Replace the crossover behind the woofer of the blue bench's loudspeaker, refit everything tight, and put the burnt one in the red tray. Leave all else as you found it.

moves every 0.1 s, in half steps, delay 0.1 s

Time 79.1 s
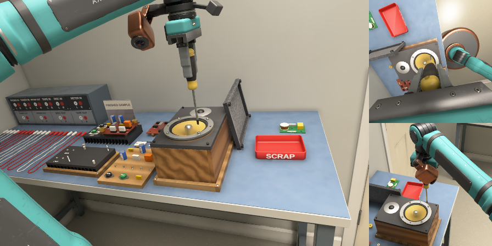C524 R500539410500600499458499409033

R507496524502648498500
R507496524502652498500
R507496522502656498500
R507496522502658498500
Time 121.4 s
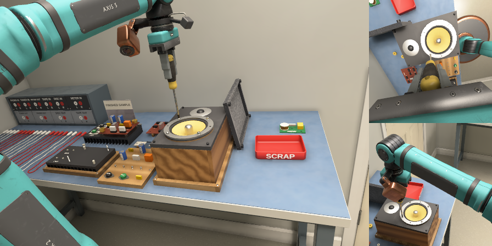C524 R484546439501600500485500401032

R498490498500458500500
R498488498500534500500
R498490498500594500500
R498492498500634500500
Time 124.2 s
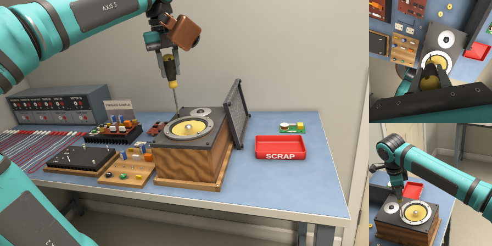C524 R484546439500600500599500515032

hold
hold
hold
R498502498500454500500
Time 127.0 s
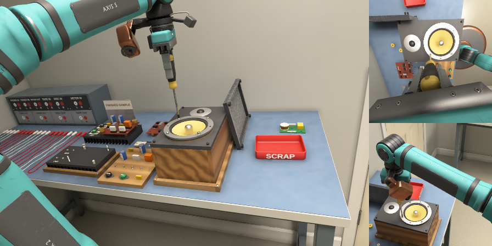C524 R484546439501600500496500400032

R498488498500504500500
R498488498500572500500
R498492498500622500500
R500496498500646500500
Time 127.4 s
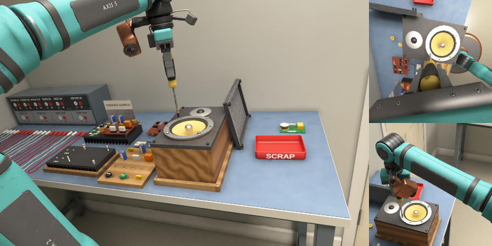C524 R484545439501600499497499400032

R500498498500656500500
R500498498502660500500
R498498498502662498500
R498498498502662498500
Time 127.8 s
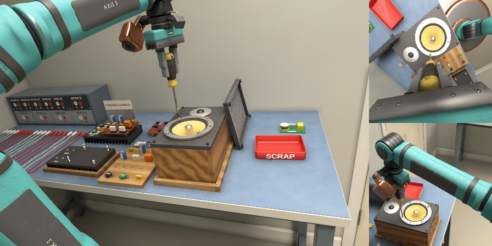C524 R484545439500600499427499432032

R498498498500662498500
R500498498500660500500
R500498498500660500500
R500496498502660498500
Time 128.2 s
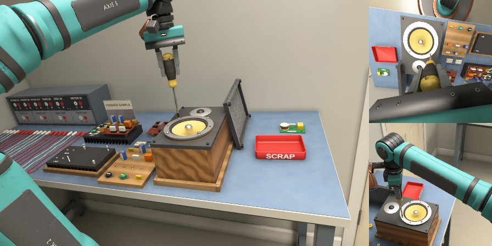C524 R484545439500600499400500508032

R498496498500662498500
R498496498500662498500
R498498498500662500500
R500498498500662498500
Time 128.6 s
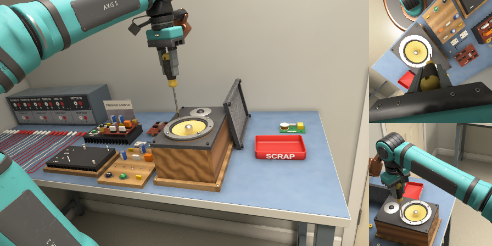C524 R484545439499600500439500579032

R500498498500660498500
R500498498500660498500
R498498498500660498500
R498498498500662500500
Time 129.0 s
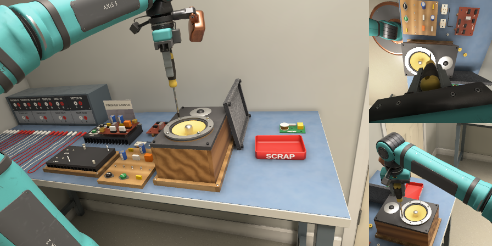C524 R484545439500600500516500599032

R498498498500662500500
R500498498500662500500
R500498498500658500500
R500502498500624500500
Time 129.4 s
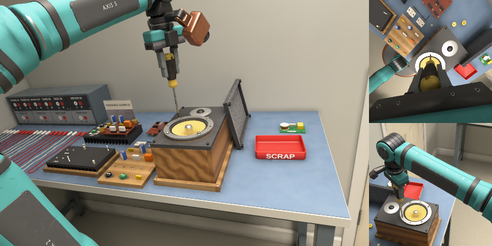C524 R484545439500600500589499546032

R498508498500578500500
R498510498
R498506498500514500500
hold
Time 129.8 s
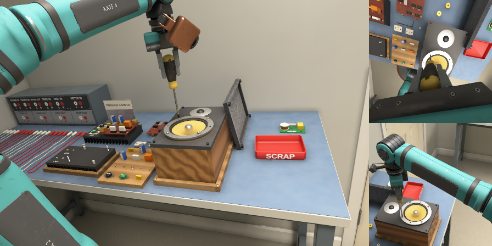C524 R484546439501600500599499514032

R500502498
hold
hold
R500502498500454500500
R498502498500408500500
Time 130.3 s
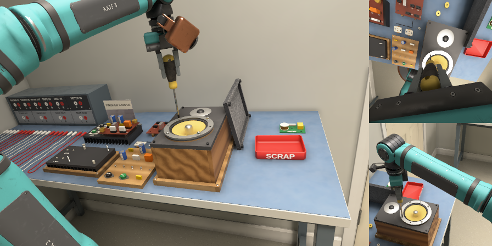C524 R484546439500600500599500515032

R498502498500366500500
R498502498500348500500
R498502498500340500500
R500502498500338500500
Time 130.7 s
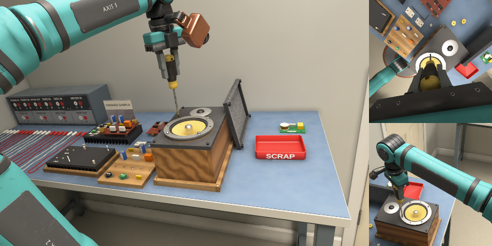C524 R484546439500600500573500568032

R500502498500336502500
R500502498500336502500
R500502498500336502500
R498502498500336500500
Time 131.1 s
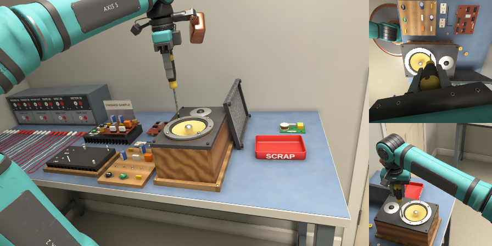C524 R484546439500600500499500600032

R498502498500336500500
R498502498500336500500
R500502498500336502500
R500502498500336502500
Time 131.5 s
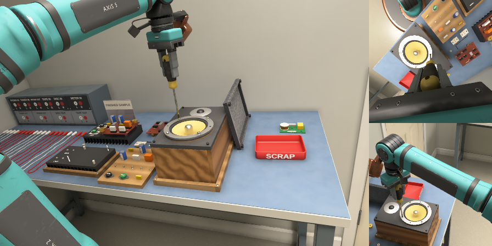C524 R484546439500600499419501559032

R500502498500338502500
R500502498500338502500
R500502498500336502500
R500502498500336502500
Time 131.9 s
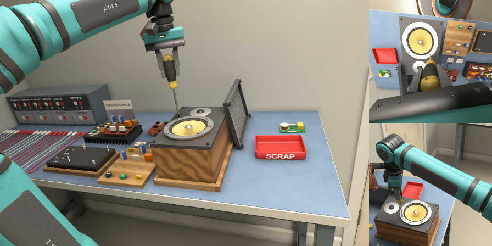C524 R484546439500600499400500491032

R500502498500336502500
R500502498500336502500
R500502498500336502500
R500502498500336502500
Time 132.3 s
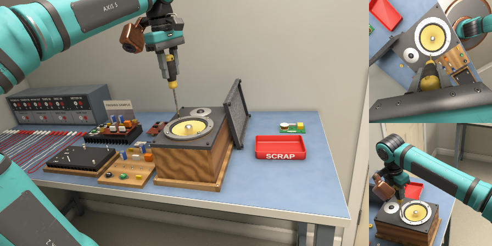C524 R484546439500600500448500415032

R498502498500342500500
R498496498500378500500
R498490498500428500500
R498488498500504500500
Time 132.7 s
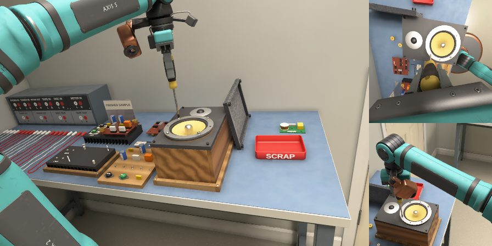C524 R484546439501600500509500400032

R498488498500572500500
R500492498500622500500
R500496498500646500500
R500498498500656500500
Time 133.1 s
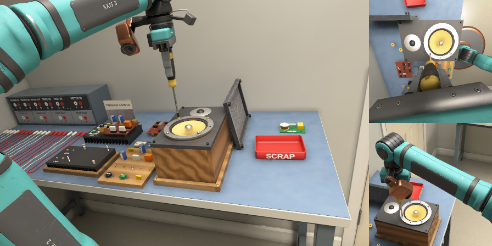C524 R484544439500600499469499405032

R498498498502658500500
R498498498502660500500
R498498498502662500500
R500498498500662500500
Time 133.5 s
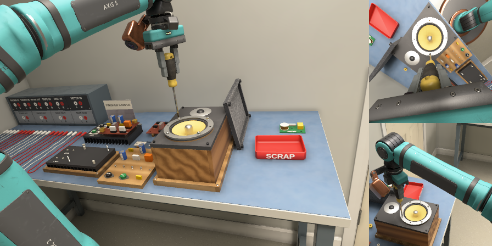C524 R484545439500600499414499448032

R500498498500662500500
R500498498500662498500
R498498498500662498500
R498496498500660498500
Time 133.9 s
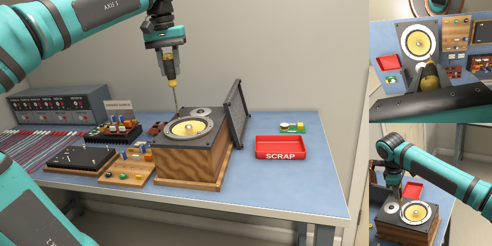C524 R484545439499600500404499529032

R498496498500660500500
R500496498500660500500
R500498498500662498500
R500498498500662498500
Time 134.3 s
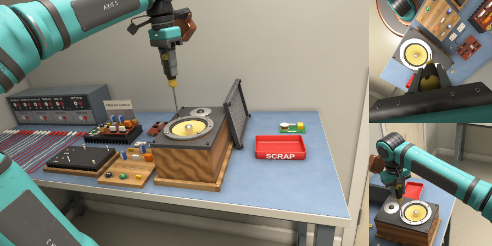C524 R484544439499600500465499594032

R498498498500662498500
R498498498500662500500
R498498498500660500500
R500498498500660500500
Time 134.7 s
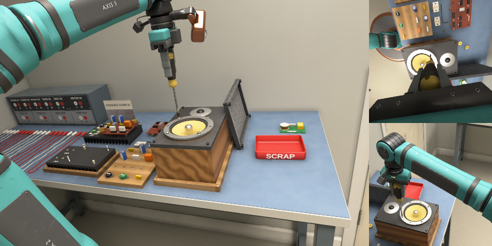C524 R484545439500600501536499593032

R500498498498660500500
R500498498498658500500
R498502498500624500500
R498508498500580500500
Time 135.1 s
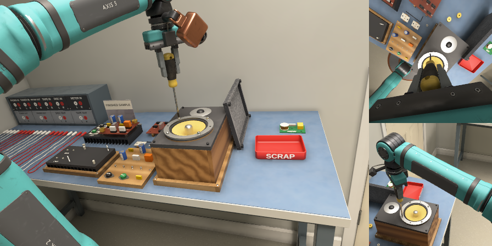C524 R484545439500600500596500530032

R498510498
hold
hold
hold
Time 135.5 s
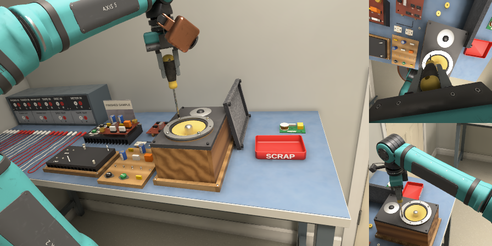C524 R484546439501600500599499513032

hold
R500502498500454500500
R500502498500408500500
R500502498500366500500
R498502498500348500500
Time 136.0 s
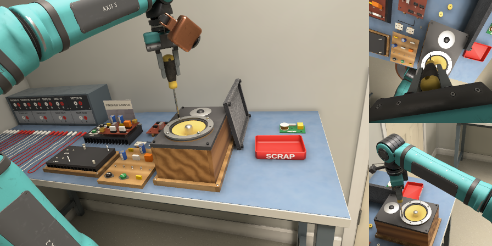C524 R484546439500600500596500528032

R498502498500340500500
R498502498500338500500
R500502498500336500500
R500502498500336502500
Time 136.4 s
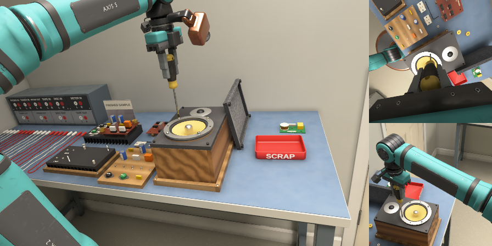C524 R484546439500600500549500587032

R500502498500336502500
R500502498500336502500
R498502498500336502500
R498502496500336500500
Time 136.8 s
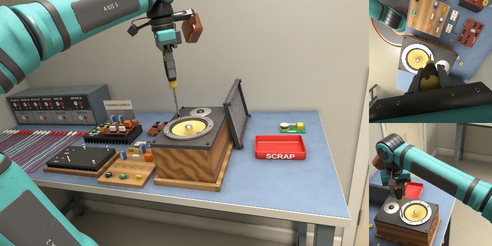C524 R484546439500600500469500595032

R500502498500338502500
R500502498500338502500
R500502498500336502500
R500502498500336502500
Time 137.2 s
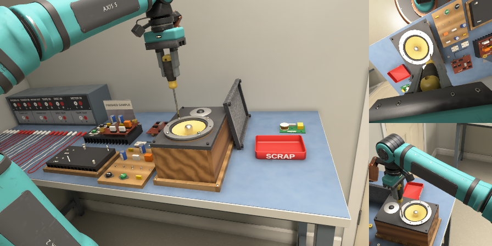C524 R484546439500600499405500532032

R500502498500336502500
R500502498500336502500
R500502498500336502500
R500502498500336502500
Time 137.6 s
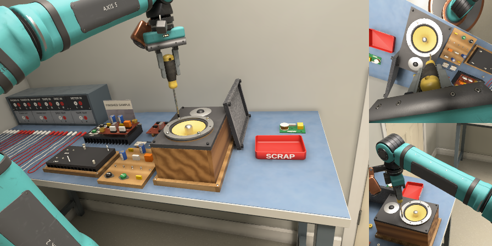C524 R484546439500600499408500461032

R498502498500336500500
R498502498500336500500
R498502498498342500500
R500496498498378500500
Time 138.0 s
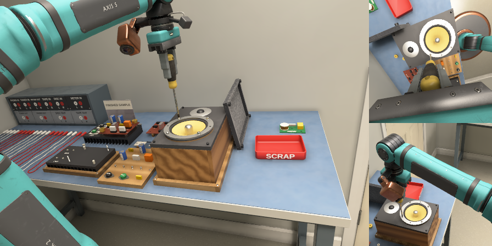C524 R484546439501600500476500403032

R500490498498428500500
R500488498500504500500
R498488498500572500500
R498492498500622500500
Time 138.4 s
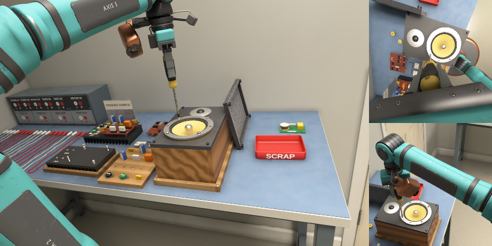C524 R484545439501600499510499401032

R498496498500646500500
R500498498502656500500
R500498498502660500500
R500498498502662500500
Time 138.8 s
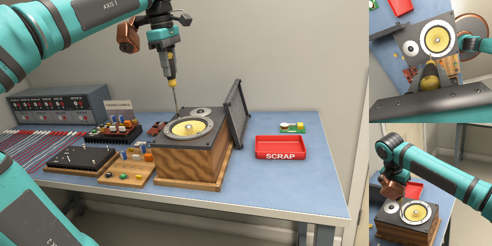C524 R484544439500600499451499413032

R498498498500662500500
R498498498500662500500
R498498498500660498500
R500498498500660498500
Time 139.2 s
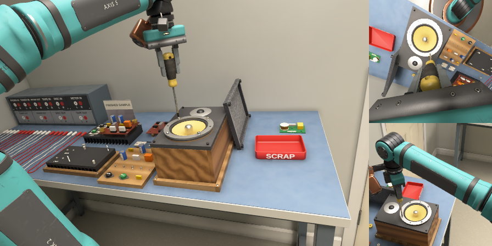C524 R484544439499600499403499478032

R500498498500660498500
R500498498500662498500
R498498498500662498500
R498498498500662498500
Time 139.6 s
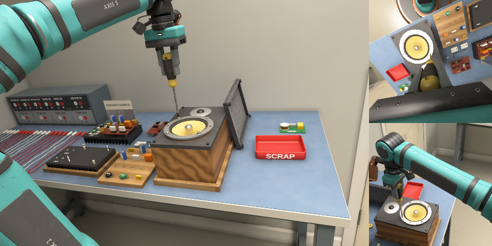C524 R484544439499600499417500556032

R498496498500662498500
R498496498500660498500
R500496498500660498500
R500498498500660500500
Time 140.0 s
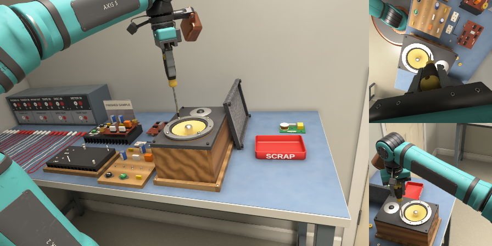C524 R484544439500600500496500600032

R500498498500662500500
R500498498500662500500
R498498498500662498500
R498498498500658498500
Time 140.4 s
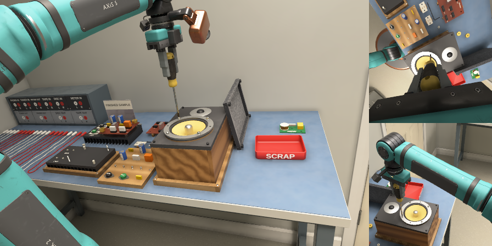C524 R484544439500600500563500578032

R498502498500624500500
R500508498500580500500
R500510498
hold
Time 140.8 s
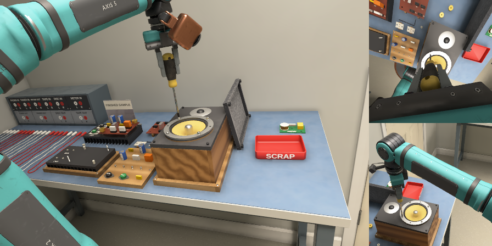C524 R484545439501600500599499516032

hold
hold
hold
R500502498500452500500
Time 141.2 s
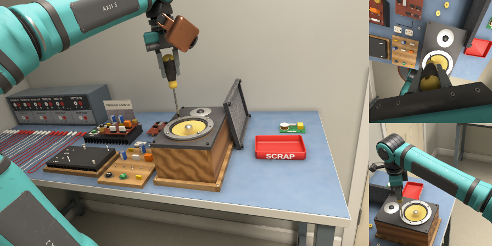C524 R484546439501600500599499512032

R498502498500406500500
R498502498500366500500
R498502498500348500500
R498502498500340500500
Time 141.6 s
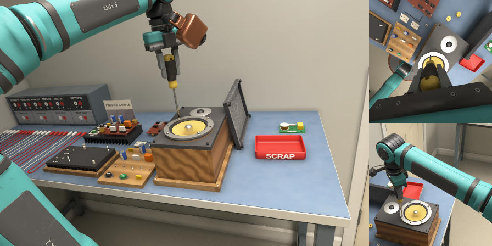C524 R484546439500600500585500552032

R500502498500338502500
R500502498500336502500
R500502498500336502500
R498502498500336500500
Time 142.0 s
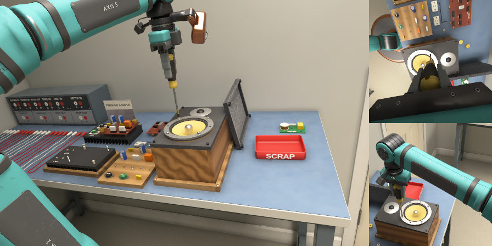C524 R484546439500600500520500598032

R498502496500336500500
R498502496500336500500
R500502498500336502500
R500502498500336502500
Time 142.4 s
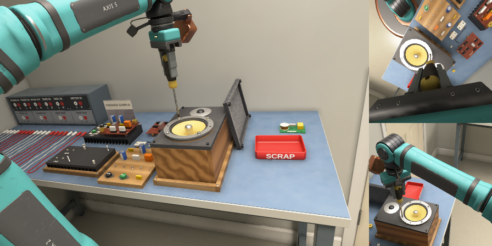C524 R484545439500600500433500575032

R500502498500336502500
R500502498500336502500
R500502498500336502500
R500502498500336502500
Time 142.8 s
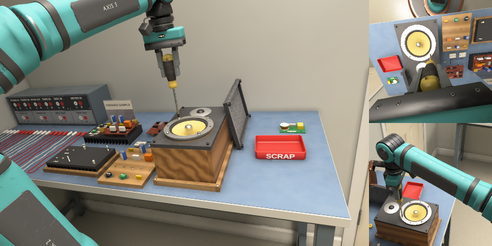C524 R484545439500600500401500512032

R500502498500336502500
R500502498500336500500
R500502498500336500500
R500502498500336500500
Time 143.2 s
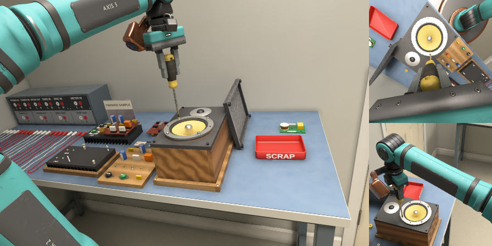C524 R484545439500600500424500435032

R500502498498336500500
R500502498498342500500
R498496498498378500500
R498490498500428500500
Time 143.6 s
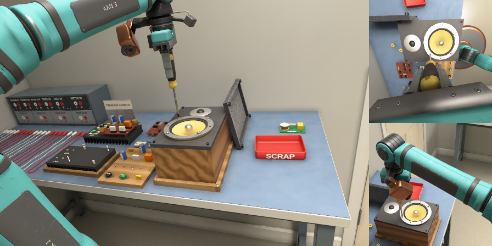C524 R484545439501600500496500400032

R498488498500504500500
R498488498500572500500
R500492498500622500500
R500496498500646500500
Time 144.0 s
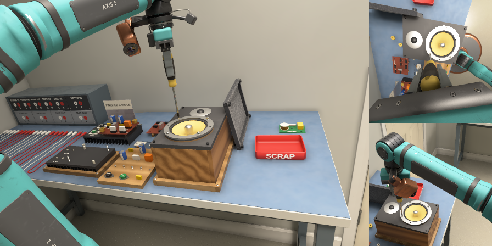C524 R484544439501600499488499401032

R500498498500656500500
R498498498502660500500
R498498498502662500500
R498498498502662500500
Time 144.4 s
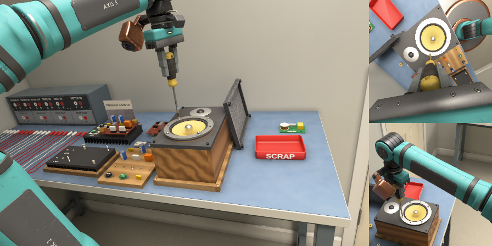C524 R484544439500600499427499432032

R500498498500662500500
R500498498500660500500
R500498498500660498500
R498498498500660498500
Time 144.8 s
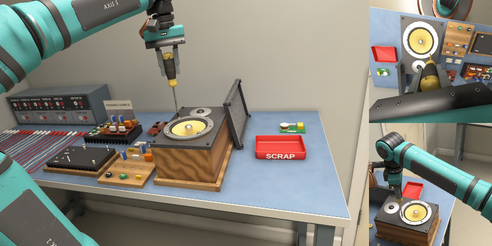C524 R484544439499600500402499518032

R498498498500662498500
R498498498500662498500
R500496498500662500500
R500496498500662500500
